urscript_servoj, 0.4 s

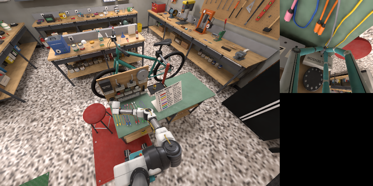R joints 58 5 -86 69 35 -59 -22, 698 129 40, 48 18 -86, -14 98 13, 5, tips 0 -19 198, 3 1 200, -4 0 200. Torso joints 487. Base. Camera 13 -26 1166, 57 -17 -80, -30 -95 -1
servoj([1.0077, 0.0903, -1.4983, 1.2001, 0.6171, -1.0342, -0.3861])
rq_move(247)
set_thumb([0.000, -0.019, 0.198])
set_index([0.003, 0.001, 0.200])
set_middle([-0.004, 0.000, 0.200])
set_torso([0.487])
set_base([0.000, 0.000, 0.0000])

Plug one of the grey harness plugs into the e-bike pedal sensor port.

servoj([1.0051, 0.0757, -1.4883, 1.2071, 0.5888, -1.0582, -0.3324])
rq_move(230)
set_thumb([0.000, -0.008, 0.195])
set_index([-0.016, -0.010, 0.191])
set_middle([0.016, -0.009, 0.191])
set_base([0.000, 0.000, -0.0001])
